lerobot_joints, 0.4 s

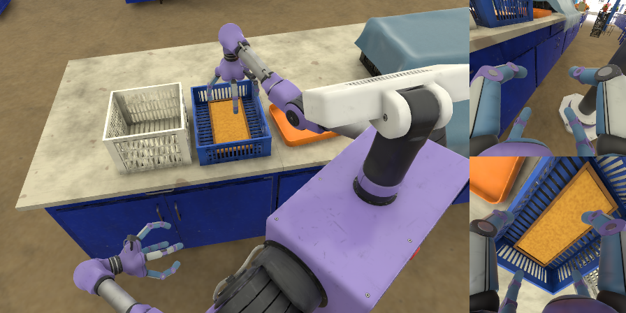R joints 62 8 47 57 -138 -6, 774 -344 1009, 3 1 -100, 60 80 2, 177, tips 0 -99 179, 98 0 179, 0 98 179, -99 0 180. L joints 18 20 59 135 -135 82, 508 224 799, -18 -92 -34, -68 -13 72, 117, tips 0 68 179, 68 0 179, 0 -68 179, -68 0 179. Camera -63 362 1854, 51 -42 -75, -68 -73 -5
{"right_j1.pos": 62.4, "right_j2.pos": 7.6, "right_j3.pos": 47.0, "right_j4.pos": 57.1, "right_j5.pos": -138.5, "right_j6.pos": -5.6, "right_grip.pos": 91, "right_thumb_x.pos": 0.0, "right_thumb_y.pos": -98.7, "right_thumb_z.pos": 179.3, "right_index_x.pos": 97.9, "right_index_y.pos": 0.1, "right_index_z.pos": 178.9, "right_middle_x.pos": 0.2, "right_middle_y.pos": 97.8, "right_middle_z.pos": 179.2, "right_ring_x.pos": -98.7, "right_ring_y.pos": 0.5, "right_ring_z.pos": 179.6, "left_j1.pos": 18.2, "left_j2.pos": 20.5, "left_j3.pos": 59.1, "left_j4.pos": 135.4, "left_j5.pos": -134.7, "left_j6.pos": 81.9, "left_grip.pos": 60, "left_thumb_x.pos": 0.0, "left_thumb_y.pos": 68.5, "left_thumb_z.pos": 178.8, "left_index_x.pos": 68.2, "left_index_y.pos": 0.0, "left_index_z.pos": 178.7, "left_middle_x.pos": 0.0, "left_middle_y.pos": -68.2, "left_middle_z.pos": 178.7, "left_ring_x.pos": -68.2, "left_ring_y.pos": 0.0, "left_ring_z.pos": 178.6}

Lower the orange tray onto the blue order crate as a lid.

{"right_j1.pos": 55.9, "right_j2.pos": 17.0, "right_j3.pos": 57.5, "right_j4.pos": 66.2, "right_j5.pos": -140.9, "right_j6.pos": -1.4, "right_grip.pos": 81, "right_thumb_x.pos": 0.0, "right_thumb_y.pos": -89.2, "right_thumb_z.pos": 178.5, "right_index_x.pos": 84.6, "right_index_y.pos": 0.1, "right_index_z.pos": 179.0, "right_middle_x.pos": 0.3, "right_middle_y.pos": 85.9, "right_middle_z.pos": 178.7, "right_ring_x.pos": -88.3, "right_ring_y.pos": 0.5, "right_ring_z.pos": 178.6, "left_j1.pos": 18.2, "left_j2.pos": 20.5, "left_j3.pos": 59.1, "left_j4.pos": 135.4, "left_j5.pos": -134.7, "left_j6.pos": 81.9, "left_grip.pos": 60, "left_thumb_x.pos": 0.0, "left_thumb_y.pos": 68.8, "left_thumb_z.pos": 178.8, "left_index_x.pos": 68.4, "left_index_y.pos": 0.0, "left_index_z.pos": 178.8, "left_middle_x.pos": 0.0, "left_middle_y.pos": -68.2, "left_middle_z.pos": 178.7, "left_ring_x.pos": -68.2, "left_ring_y.pos": 0.0, "left_ring_z.pos": 178.7}
